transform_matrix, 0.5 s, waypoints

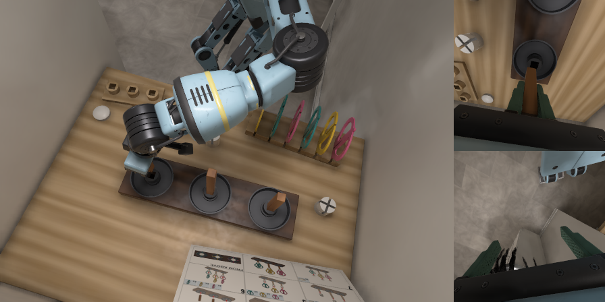R 255 -337 400, 0 0 -100, 0 100 0, 110. L 505 541 158, 16 -15 -98, 66 75 0, 19. Base. Camera 464 832 834, -21 -32 -92, -91 41 7
right matrix: -1.000 0.001 0.001 0.255 0.001 1.000 0.000 -0.337 -0.001 0.000 -1.000 0.400; gripper: 0.110
left matrix: -0.736 0.657 0.163 0.505 0.640 0.754 -0.146 0.541 -0.218 -0.003 -0.976 0.158; gripper: 0.019
base: 0.000 0.000 0.000

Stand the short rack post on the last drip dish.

right matrix: -1.000 0.001 0.000 0.255 0.001 1.000 0.000 -0.338 0.000 0.000 -1.000 0.399
left matrix: -0.764 0.621 0.171 0.508 0.608 0.783 -0.130 0.549 -0.215 0.005 -0.977 0.144; gripper: 0.000
